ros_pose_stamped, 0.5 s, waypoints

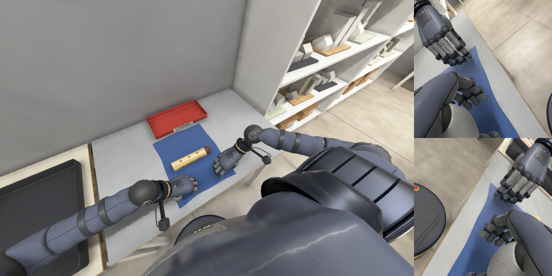R 292 -237 44, 0 2 -100, -3 100 2, 56, tips 14 11 124, 21 81 126, 4 82 126, -13 82 121, -28 84 109. L 285 -34 44, 0 -2 -100, -4 100 -2, 50, tips 15 -14 124, 21 -79 125, 4 -80 125, -12 -80 122, -27 -82 109. Base. Head -29 54. Camera 114 -35 652, 52 -28 -81, -48 -88 0
right_pose: {position: {x: 0.2922, y: -0.2371, z: 0.0440}, orientation: {x: -0.017, y: 1.000, z: 0.010, w: 0.000}}
right_gripper: {position: 0.0558}
right_thumb: {thumb_x: 0.0145, thumb_y: 0.0111, thumb_z: 0.1244}
right_index: {index_x: 0.0205, index_y: 0.0814, index_z: 0.1256}
right_middle: {middle_x: 0.0037, middle_y: 0.0822, middle_z: 0.1257}
right_ring: {ring_x: -0.0128, ring_y: 0.0819, ring_z: 0.1214}
right_little: {little_x: -0.0277, little_y: 0.0840, little_z: 0.1090}
left_pose: {position: {x: 0.2854, y: -0.0337, z: 0.0440}, orientation: {x: -0.018, y: 1.000, z: -0.009, w: 0.001}}
left_gripper: {position: 0.0501}
left_thumb: {thumb_x: 0.0152, thumb_y: -0.0143, thumb_z: 0.1240}
left_index: {index_x: 0.0210, index_y: -0.0791, index_z: 0.1255}
left_middle: {middle_x: 0.0041, middle_y: -0.0798, middle_z: 0.1251}
left_ring: {ring_x: -0.0124, ring_y: -0.0800, ring_z: 0.1216}
left_little: {little_x: -0.0274, little_y: -0.0819, little_z: 0.1093}
base: {forward: 0.0000, left: 0.0000, turn_left: 0.000}
head: {pan: -0.500, tilt: 0.941}

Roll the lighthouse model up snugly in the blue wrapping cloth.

right_pose: {position: {x: 0.2931, y: -0.2356, z: 0.0325}, orientation: {x: -0.014, y: 1.000, z: 0.010, w: -0.001}}
right_gripper: {position: 0.0489}
right_thumb: {thumb_x: 0.0155, thumb_y: 0.0186, thumb_z: 0.1239}
right_index: {index_x: 0.0205, index_y: 0.0784, index_z: 0.1251}
right_middle: {middle_x: 0.0037, middle_y: 0.0802, middle_z: 0.1252}
right_ring: {ring_x: -0.0128, ring_y: 0.0799, ring_z: 0.1214}
right_little: {little_x: -0.0277, little_y: 0.0820, little_z: 0.1090}
left_pose: {position: {x: 0.2872, y: -0.0319, z: 0.0323}, orientation: {x: -0.014, y: 1.000, z: -0.010, w: 0.000}}
left_gripper: {position: 0.0504}
left_thumb: {thumb_x: 0.0153, thumb_y: -0.0140, thumb_z: 0.1240}
left_index: {index_x: 0.0210, index_y: -0.0791, index_z: 0.1254}
left_middle: {middle_x: 0.0041, middle_y: -0.0794, middle_z: 0.1249}
left_ring: {ring_x: -0.0125, ring_y: -0.0803, ring_z: 0.1216}
base: {forward: 0.0002, left: 0.0000, turn_left: 0.000}
head: {pan: -0.501, tilt: 0.938}
